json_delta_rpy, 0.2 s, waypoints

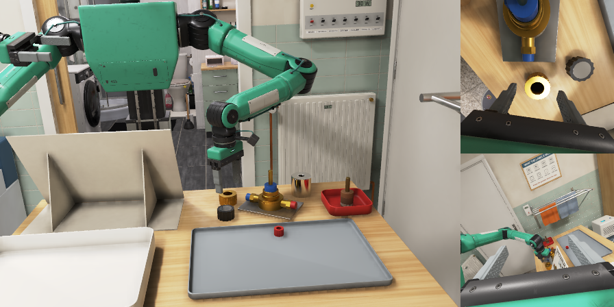R 559 -124 472, 13 99 -7, 96 -14 -23, 110. L 527 289 62, 1 3 -100, 74 -67 -1, 74. Base. Camera 1676 222 551, -94 6 -32, 8 100 -4

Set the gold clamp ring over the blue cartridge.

{"right": {"position": {"x": 0.1, "y": 0.1, "z": 0.1}}, "left": {"position": {"x": -2.0, "y": -3.6, "z": -5.1}, "rotation": {"roll": -1.6, "pitch": 0.1, "yaw": -2.8}}}
